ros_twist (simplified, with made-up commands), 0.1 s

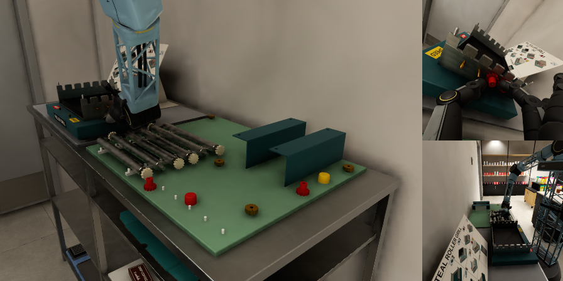R 541 -51 104, 53 82 -19, 74 -35 57, 25, tips 0 -26 176, 30 123 158, 0 23 179, -30 119 162. Base. Camera -227 -853 384, 81 47 -36, 50 -86 0

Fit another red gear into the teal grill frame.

twist: {linear: {x: -0.067, y: -0.128, z: 0.029}, angular: {x: -0.10, y: 0.13, z: 0.00}}
gripper: {position: 0.043}
thumb: {thumb_x: 0.000, thumb_y: 0.000, thumb_z: 0.000}
index: {index_x: 0.000, index_y: 0.000, index_z: 0.000}
middle: {middle_x: 0.000, middle_y: 0.012, middle_z: 0.000}
ring: {ring_x: 0.000, ring_y: 0.000, ring_z: 0.000}
cmd_vel: {linear: {x: 0.000, y: 0.000}, angular: {z: 0.00}}
